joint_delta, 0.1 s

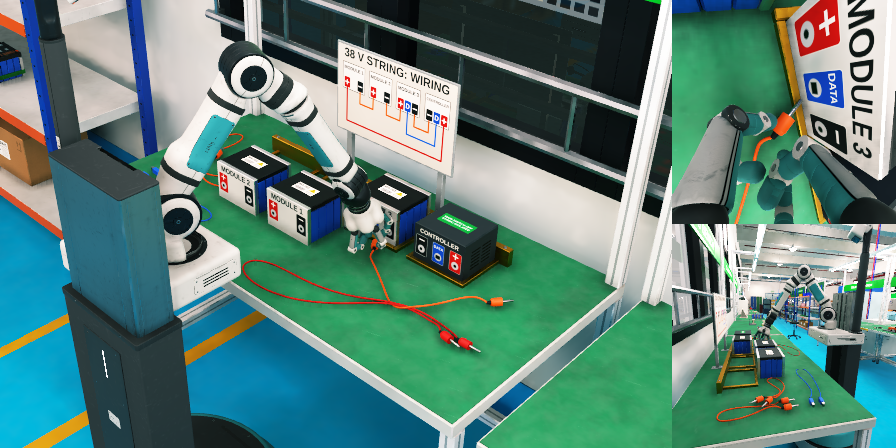R joints 23 26 123 61 16 -14, 571 -146 49, 44 8 -89, 38 -92 11, 37, tips 0 -26 146, -20 7 93, 15 21 147, -16 22 147, -26 -8 108. Torso joints 632. Base. Camera -927 -1485 1394, 60 59 -54, 70 -71 1

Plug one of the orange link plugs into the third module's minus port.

R494525501622479388501t500500500i500500500m500500500r500500500l499500500 B500500500
